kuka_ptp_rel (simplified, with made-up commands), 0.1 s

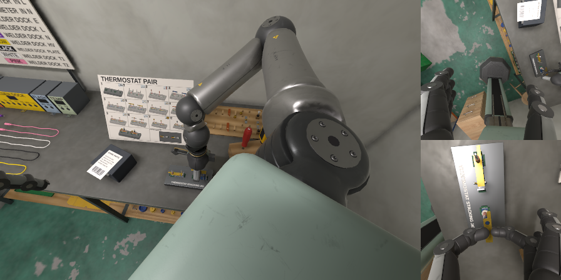R joints 102 62 -128 138 -67 -18 -138, 328 -283 63, 3 -1 -100, 49 -87 3, 2, tips 0 -12 128, 23 86 140, 0 8 130, -23 86 141. L joints 147 28 -111 120 -71 47 -89, 398 102 403, 0 0 -100, 0 -100 0, 126, tips 0 76 145, 23 -74 147, 0 -74 147, -23 -74 147. Torso joints 771. Base. Head -52 52. Camera 101 -60 670, 38 -48 -79, -79 -62 0

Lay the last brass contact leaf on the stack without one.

R: PTP_REL {A1 -1.23, A2 0.14, A3 0.73, A4 -0.35, A5 -0.05, A6 -0.53, A7 -0.37}
R: GRIP(0.0)
L: PTP_REL {A1 -0.28, A2 0.08, A3 -0.02, A4 0.28, A5 0.20, A6 -0.38, A7 0.26}
SET_torso({t1 2.6})
